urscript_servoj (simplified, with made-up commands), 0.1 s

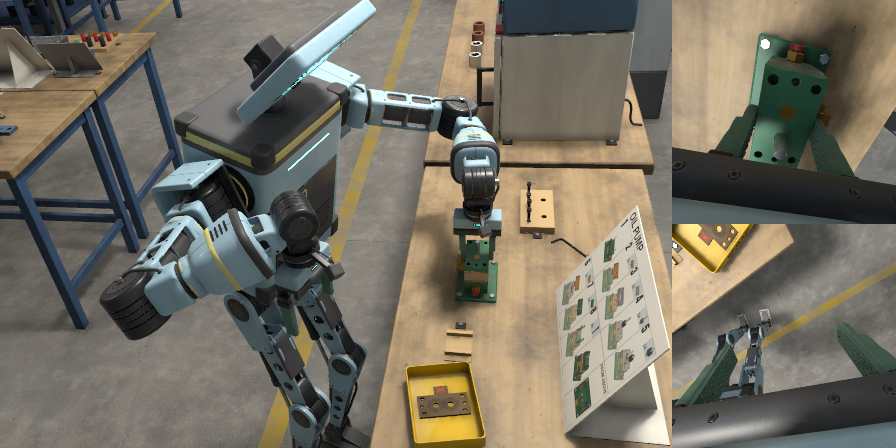R joints 119 74 -83 121 -73 108 -130, 340 -360 321, -1 0 -100, 0 -100 0, 110. L joints 84 36 -82 101 77 -91 -7, 455 163 94, -1 0 -100, -94 -33 1, 56. Torso joints 503. Base. Camera 956 -1090 1196, -48 65 -59, 85 52 -11
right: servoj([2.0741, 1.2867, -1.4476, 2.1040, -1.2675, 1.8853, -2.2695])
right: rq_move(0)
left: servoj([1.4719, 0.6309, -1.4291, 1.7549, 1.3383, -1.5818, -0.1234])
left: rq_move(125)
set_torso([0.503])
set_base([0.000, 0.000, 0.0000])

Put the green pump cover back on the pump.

left: servoj([1.4722, 0.6317, -1.4287, 1.7573, 1.3373, -1.5820, -0.1219])
left: rq_move(95)
set_base([0.000, 0.000, -0.0001])
